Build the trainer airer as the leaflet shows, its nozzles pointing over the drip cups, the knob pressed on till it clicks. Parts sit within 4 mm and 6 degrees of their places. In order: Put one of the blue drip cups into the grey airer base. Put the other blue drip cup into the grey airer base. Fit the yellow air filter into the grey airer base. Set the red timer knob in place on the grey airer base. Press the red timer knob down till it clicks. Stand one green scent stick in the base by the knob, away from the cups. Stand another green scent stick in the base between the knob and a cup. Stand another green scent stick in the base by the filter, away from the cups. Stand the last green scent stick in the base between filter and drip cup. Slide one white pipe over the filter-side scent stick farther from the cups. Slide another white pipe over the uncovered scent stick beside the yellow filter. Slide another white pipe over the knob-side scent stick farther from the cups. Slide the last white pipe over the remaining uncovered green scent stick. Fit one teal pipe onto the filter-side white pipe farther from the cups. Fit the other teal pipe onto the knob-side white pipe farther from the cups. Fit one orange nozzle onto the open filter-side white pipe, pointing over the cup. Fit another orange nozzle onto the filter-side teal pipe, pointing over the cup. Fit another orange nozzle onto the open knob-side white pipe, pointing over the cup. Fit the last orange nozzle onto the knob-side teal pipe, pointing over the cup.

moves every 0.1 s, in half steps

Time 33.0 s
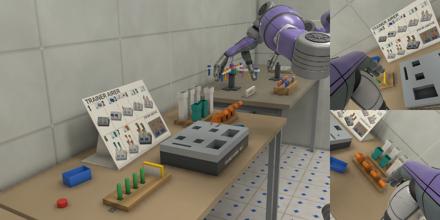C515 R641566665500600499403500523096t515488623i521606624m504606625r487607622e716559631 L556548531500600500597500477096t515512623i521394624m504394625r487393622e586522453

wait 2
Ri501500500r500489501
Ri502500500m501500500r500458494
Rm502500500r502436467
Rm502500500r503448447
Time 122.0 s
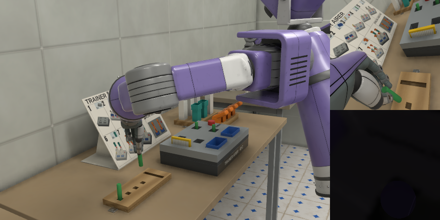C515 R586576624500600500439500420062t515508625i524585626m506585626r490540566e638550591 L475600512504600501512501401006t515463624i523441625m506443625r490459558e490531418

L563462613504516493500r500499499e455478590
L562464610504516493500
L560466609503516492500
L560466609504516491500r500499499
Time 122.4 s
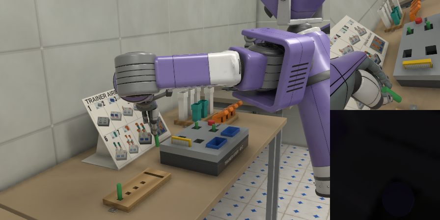C515 R586576624500600500439500420062t515508625i524585626m506585626r490540566e638550591 L488592535510600503501502400006t515463624i523441625m506443625r490458557e482526437

L560464609505516492500
L561464611505516492500t500488496i499506498e490480610
L558470605504516493500i499507498m500506498
L555476603504514493500t501487496
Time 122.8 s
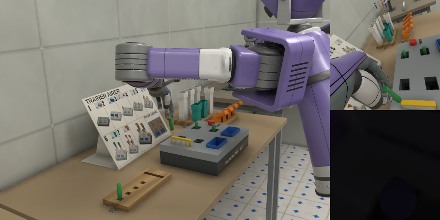C515 R586576624500600500439500420062t515508625i524585626m506585626r490540566e638550591 L501585557516599503490505401005t514462624i524440625m506444625r490457556e479523460

L544504579503512495500t502486495i499508497m500505497
L530530553502508497500t502485495i498509497m499506497
L512552525
L503560509e504524517
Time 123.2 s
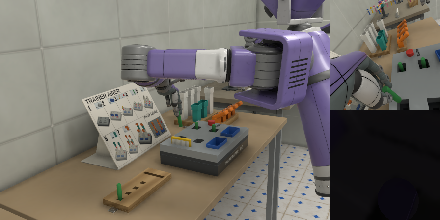C515 R586576624500600500439500420062t515508625i524585626m506585626r490540566e638550591 L508590569519598503483507402004t515462624i524440625m506445625r490457556e481527473

L500558500e502522508
L500546500e501518506
L498530499
hold
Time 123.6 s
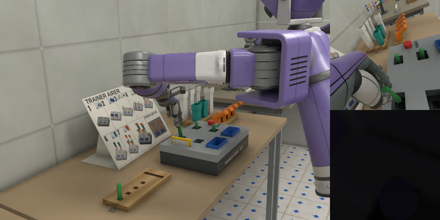C515 R586576624500600500439500420062t515508625i524585626m506585626r490540566e638550591 L508600569519598504484507402004t515462624i524440625m506445625r490457556e481531475

L500500500
hold
L501502498
L498514499502500497500
L497526498505500496500i498510496m500504498
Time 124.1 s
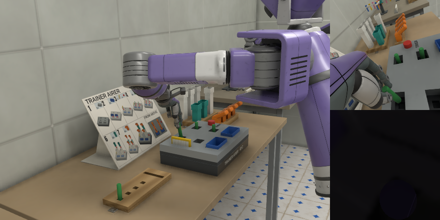C515 R586576624500600500439500420062t515508625i524585626m506585626r490540566e638550591 L508601569519598504484508402004t515462624i524440625m506445625r490457556e481532475

L495532497506500494500
L497530498505500496500
L498524499
L500514500503500499500
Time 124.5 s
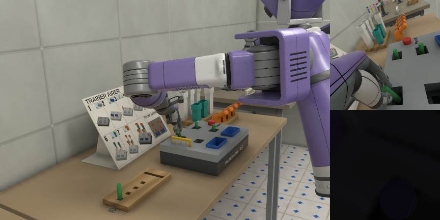C515 R586576624500600500439500420062t515508625i524585626m506585626r490540566e638550591 L507607569522597507484511402004t515462624i523440625m506445625r490457556e481537473

L498508499
L497504498
L496500499
L497500501498500503500
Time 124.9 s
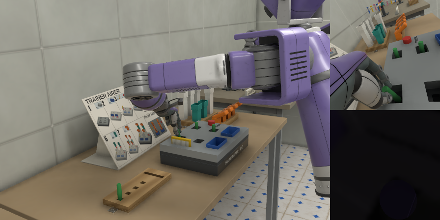C515 R586576624500600500439500420062t515508625i524585626m506585626r490540566e638550591 L507608569522597508484512402004t515462624i523440625m506445625r490457556e481538473

L503500502496500509500
L512502503496500517500e502464525
L517504504496500521500e505462529
L517506504495500523500e506472528
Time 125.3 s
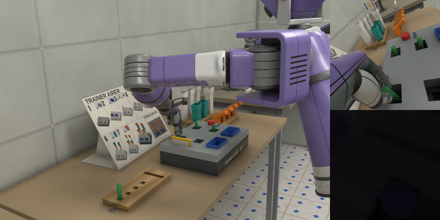C515 R586576624500600500439500420062t515508625i524585626m506585626r490540566e638550591 L508608569512599506483508402004t515462624i523440625m506445625r490457556e482532477

L513508502496500517500e506488520
L509512501498500511500
hold
L502504501499500502500
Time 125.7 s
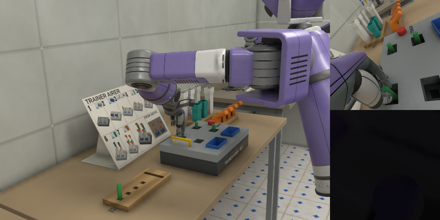C515 R586576624500600500439500420062t515508625i524585626m506585626r490540566e638550591 L510610570504600504483505402004t515462624i523440625m506445624r490457556e483531480

L500500500
hold
Lt502489496i499508497m500503499
Lt501496499i500503499m500501500
Lt500501500i500499500m500499500
Lt500501500m500499500
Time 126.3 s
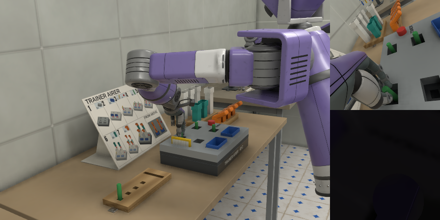C515 R586576624500600500439500420062t515508625i524585626m506585626r490540566e638550591 L510610570503600504483504402006t515463624i524439625m506444625r490457556e483531480

Lt500502500i499498500m500498500
Lt500502500i500498500m500497500
Lt500507500i500494500m500493500r500501502
Lm500493500r500501505
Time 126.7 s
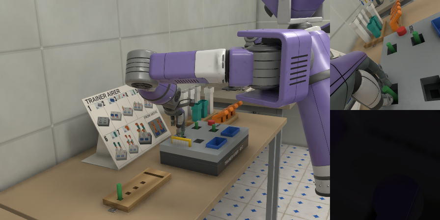C515 R586576624500600500439500420062t515508625i524585626m506585626r490540566e638550591 L510610570503600504483504402012t515466624i524436625m506441625r490457556e483531480

Li500497500r500501505
Li500501500r500501505
Li500503500m501499500r500501505
Lr500501504
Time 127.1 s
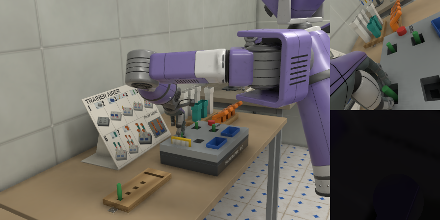C515 R586576624500600500439500420062t515508625i524585626m506585626r490540566e638550591 L510610570503600504483504402020t515470624i524434625m506436625r490459563e483531480

L500496500r500501503
L500478500
L498456496
L486436477
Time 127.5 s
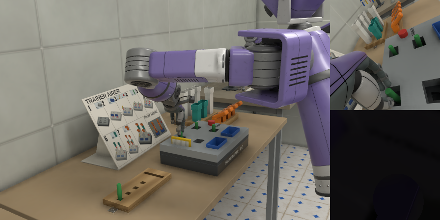C515 R586576624500600500439500420062t515508625i524585626m506585626r490540566e638550591 L510606569503600504483504402020t515471624i524436625m507436625r490460566e482529479

L472430451
L455458423499500502500e486472412
L442494402e489490400
L437518392497500501500
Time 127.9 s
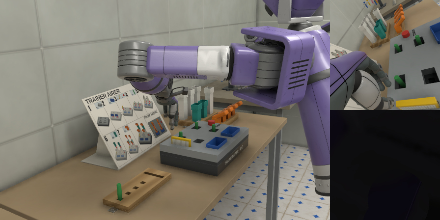C515 R586575624500600500439500420062t515508625i524585626m506585626r490540566e638549591 L501597555502600504483504402020t515471624i524436625m507435625r490460566e480523462

L434522388
L435518391497500501500
L437522392
L436522389497500501500
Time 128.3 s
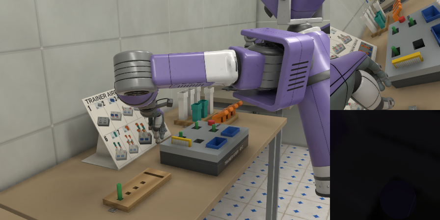C515 R586576624500600500439500420062t515508625i524585626m506585626r490540566e638550591 L488601532502600502483503401020t515471624i524436625m507435625r490460566e481528439

L437520392
L434522388497500501500
L434522388
L433520390498500503500
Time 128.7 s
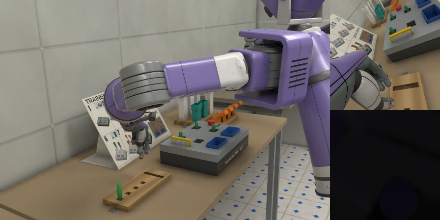C515 R586576624500600500439500420062t515508625i524585626m506585626r490540566e638550591 L475606510502600502483502401020t515471624i524436625m507435625r490460566e488531420

L436520394
L438520397
L446524407497502501500
L461536436
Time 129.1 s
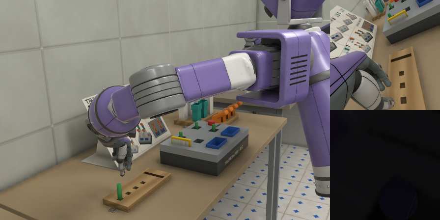C515 R586576624500600500439500420062t515508625i524585626m506585626r490540566e638550591 L462610489501600501483501401020t515471624i524436625m507435625r490460566e494531411

L478548464
L492550487
L498544496
L500526500
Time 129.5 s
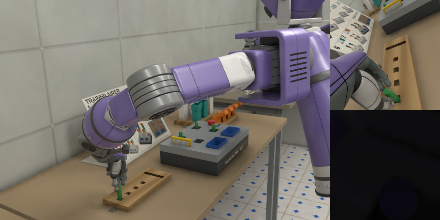C515 R586576624500600500439500420062t515508625i524585626m506585626r490540566e638550591 L459619484501600500483500402020t515471624i524436625m507435625r490460566e492532414

hold
hold
hold
Lt500495500i500504500m500504500
hold
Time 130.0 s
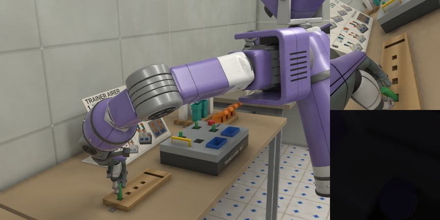C515 R586576624500600500439500420062t515508625i524585626m506585626r490540566e638550591 L459620484500600500483500402019t515470624i524436625m507436625r490460566e492532414

Li500505500m500504500
Lt500496500i500505500m500504500
Lt500496500i500505500m500504500
Lt500496500i500505500m500504500
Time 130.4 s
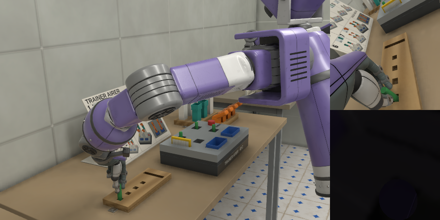C515 R586576624500600500439500420062t515508625i524585626m506585626r490540566e638550591 L459620484500600500483500402009t515465625i524442626m507441625r490460566e492532414

Lt501499500i500501500m499500500
Lt501493498i499503499m499502499
Lt502486495i498506497m499505497r500500497
Lt502482493i498509496m500508496
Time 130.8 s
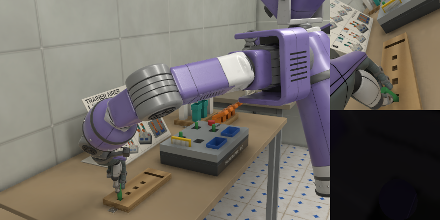C515 R586576624500600500439500420062t515508625i524585626m506585626r490540566e638550591 L459620484500600500483500402006t515464624i524443626m506442625r490460565e492532414

L500490500r500500497
L500468500i498510496r500500497
L508444510i498510497
L521422526501500498500r500500497
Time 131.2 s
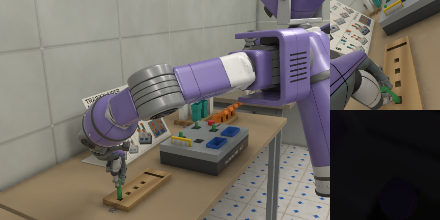C515 R586576624500600500439500420062t515508625i524585626m506585626r490540566e638550591 L459615485500600500483500402005t515463624i524443625m506442625r490460561e494532412

L542424549501500496500r500500497
L563444572501500496500
L579462592502500494500r500499498
L583470597503500492500
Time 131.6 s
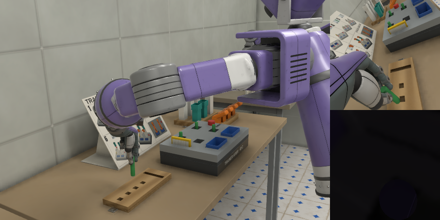C515 R586576624500600500439500420062t515508625i524585626m506585626r490540566e638550591 L471602498503600501483501402005t515463624i524443626m506442625r490460558e493531412

L581470596503500492500
L584470595503500492500r500499499e466496552
L582470594503498492500e465490565
L581468596503498492500e465484572
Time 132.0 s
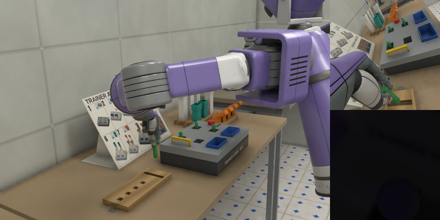C515 R586576624500600500439500420062t515508625i524585626m506585626r490540566e638550591 L488596518508600502483503402005t515463624i524443626m506442625r490458557e487530422

L581468596501500491500t501485495r499499499
L582468594501500491500
L584468595503500492500
L580470593503500492500
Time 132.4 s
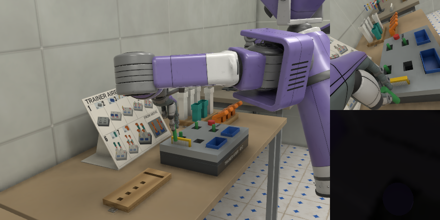C515 R586576624500600500439500420062t515508625i524585626m506585626r490540566e638550591 L505590537513599503483505402005t514463624i524444626m506442625r489457556e481527441

L582472594503500492500e486480606
L577478591503498492500e495482607
L563496575e502492592
L546520554502500497500
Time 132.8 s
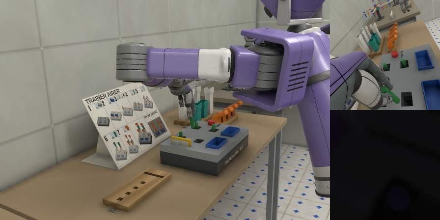C515 R586575625500600500439500420062t515508625i524585626m506585626r490540566e638550591 L521585555518598504484507402005t514463624i524444626m506442625r489457556e479523462

L526548529502500497500
L511562512
L501558503
L500552500
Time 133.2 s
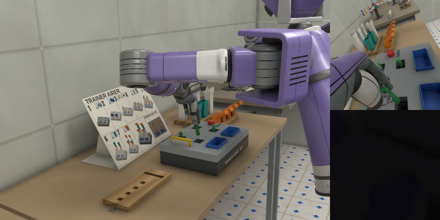C515 R586576624500600500439500420062t515508625i524585626m506585626r490540566e638550591 L525596559519598505484508402005t514463624i524444626m506442625r489457556e480529468

L500538500
L500518500
hold
hold
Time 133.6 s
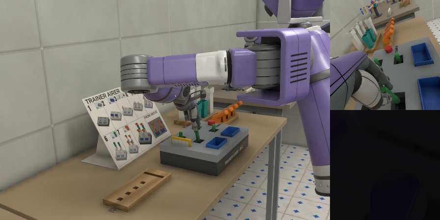C515 R586576624500600500439500420062t515508625i524585626m506585626r490540566e638550591 L525601559519598505484508402005t514463624i524444626m506442625r489457556e480532469

L498512496502500497500
L499524494504500493500
L499530494504500493500e499514494
L499526497
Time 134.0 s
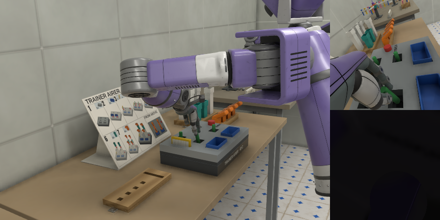C515 R586576624500600500439500420062t515508625i524585626m506585626r490540566e638550591 L525605558523597507484511402005t514463624i524444626m506442625r489457556e480535468

L500522500
L502514501t503484494i498510496
L498508499
L496504499
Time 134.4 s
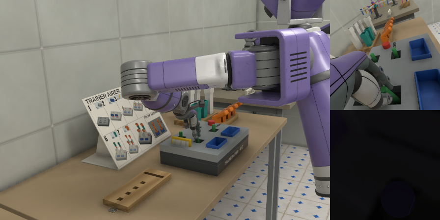C515 R586576624500600500439500420062t515508625i524585626m506585626r490540566e638550591 L525608558523597507484511402005t514463624i524444625m506442625r489457556e480536468

L496502499
L498502499499500504500
L504502501498500511500
L511502502496500517500
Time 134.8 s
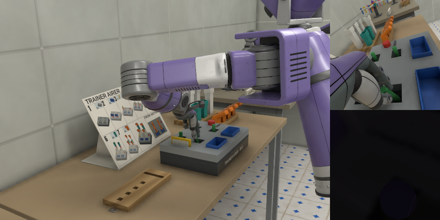C515 R586576624500600500439500420062t515508625i524585626m506585626r490540566e638550591 L524609558520598507484510402005t514463624i524444625m506442625r489457556e480537469

L515504503496500521500
L515506503495500523500
L512508503496500517500
L508510503498500511500
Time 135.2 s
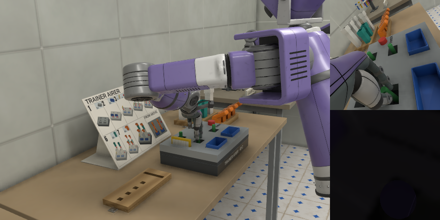C515 R586576624500600500439500420062t515508625i524585626m506585626r490540566e638550591 L527610559506600504483505402005t514463624i524444625m506442625r489457556e481538473

hold
L502502501499500502500
hold
hold
